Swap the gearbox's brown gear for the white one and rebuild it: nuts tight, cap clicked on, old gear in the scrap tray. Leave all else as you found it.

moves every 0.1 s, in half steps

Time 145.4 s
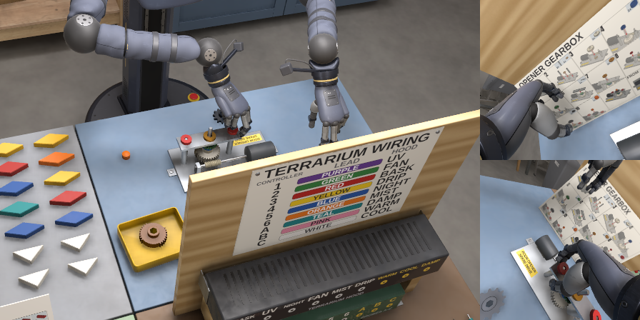C550 R532860582500600499576500435041t516520624i523574625m507578626r490540566l479539560e433803591 L584832556500600500461500592059t515490624i524417626m507417625r490460566l479461559e578800657

R475500456502464500500
R517500489500468500500m500495499
R530498511500478500500i500496500m500499500
hold
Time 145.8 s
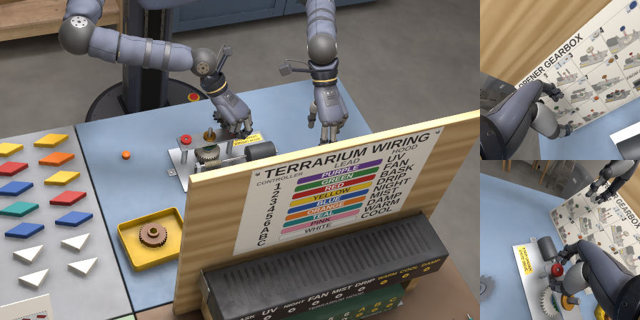C550 R532860578500600500589500454039t515519625i523574625m506573625r490540566l479539560e430804591 L584832555500600500461500592059t515490624i524417626m507417625r490460566l479461559e578800657

Rm500501500
hold
Ri500501500
hold
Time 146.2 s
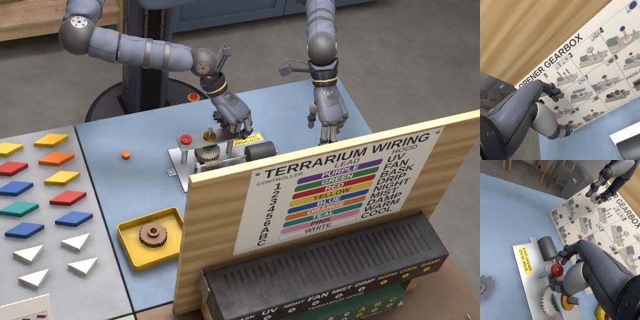C550 R532860577500600500589500455040t515519625i524573626m506574625r490540566l479539560e430805591 L583832555500600500461500592059t515490624i524417626m507417625r490460566l479461559e578800657

Rt500506500i500494500m500495500
Ri500494500
Ri500494500m500495500
Rt500505500i500494500m500495500
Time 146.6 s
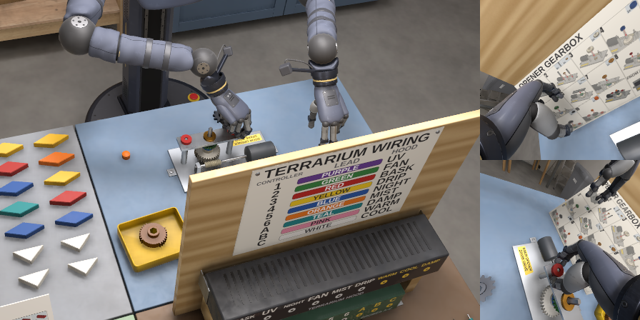C550 R532860578500600500589500455028t516525625i524568626m506569625r490540566l479539560e430805591 L584832555500600500461500592059t515490624i524417626m507417625r490460566l479461559e578800657

Rt499505500i500494500m500495500
Rt499505500i500494500m500495500
Rt500501499i499497499m500499499
Rt501513496i499493497m500494497r500500499l500501499
Rt503526491i498487495m499488495r500500497l500500497
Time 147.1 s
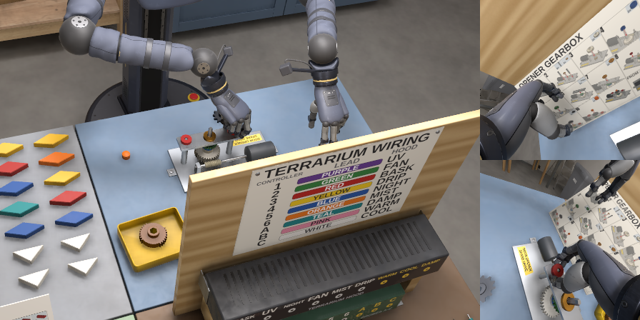C550 R533860578500600500589500455024t515527625i524565626m506566625r490540566l479539560e430805591 L584832555500600500461500592059t515490624i524417626m507417625r490460566l479461559e578800657

Rt504535485i497482493m499484493l501500497
R500498500500510500500r500500497l501500497
R500498500500534500500i497482494m500484493r500500497l501501497
R500498498500560500500
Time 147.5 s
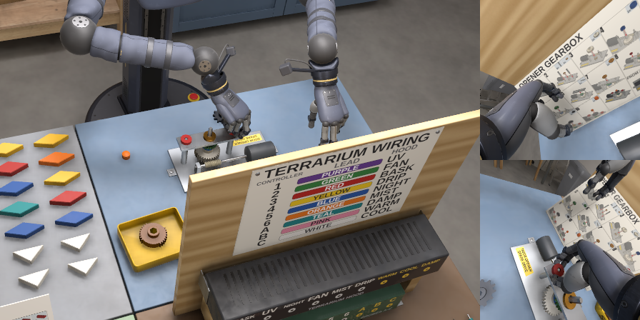C550 R533860578500600500584500445020t514530624i524563625m506565625r490540562l479539556e431804591 L584832555500600500461500592059t515490624i524417626m507417625r490460566l479461559e578800657

R500498498500582500500m499483493r500500497l500500498e547486502
R498500498500596500500t507533486r500500497l500500498
R498500498500600500500
R497498497500602502500t511533486i496485494m499482492r500501498l500501498e589498515
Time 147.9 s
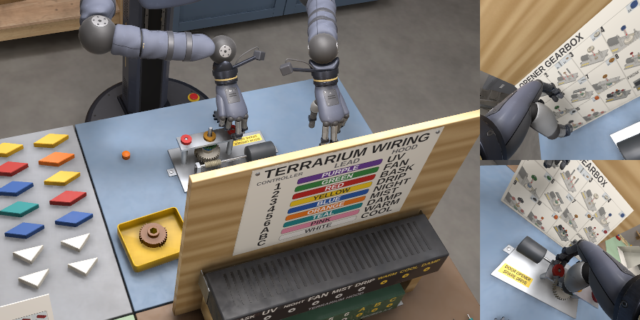C550 R533860578501600500532500405018t508530623i525561625m506566625r490540559l479540553e444803592 L584832556500600500461500592059t515490624i524417626m507417625r490460566l479461559e578800657

R497498497500602502500
R494498499500596502500t516533486m499481492r500501498e583502524
R494498501500584502500
R492498500500562502500t520533486m498481491r499501499l500501499
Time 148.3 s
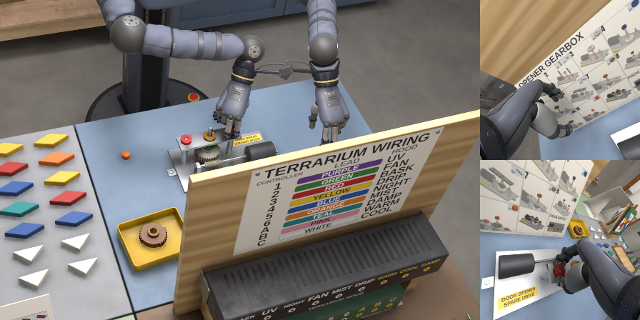C550 R534860577500600499465500406017t505531623i525559625m507567626r490541557l479541552e462804596 L584832555500600500461500592059t515490624i524417626m507417625r490460566l479461559e578800657

R489498502502532502500
R489498502502512500500t523533485m499480490r499502499
hold
Rt524534485m499480491
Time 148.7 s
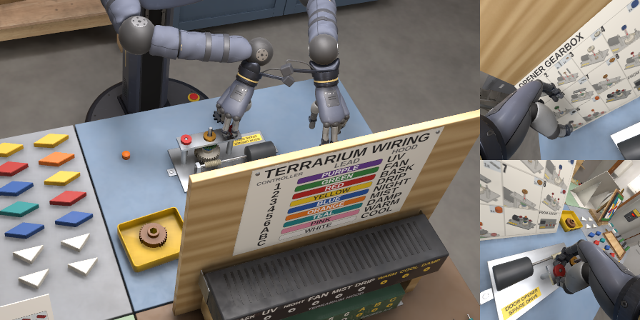C550 R534860577500600499453500412017t505531623i525559625m507567625r490543556l478542551e465805598 L584832555500600500461500592059t515490624i524417626m507417625r490460566l479461559e578800657

Rt514519494i497492497m499488495
Rt501502500i499499500m500499500r500499500
Rt499499500i500501500m500501500
Rt500498500i500503500m500502500
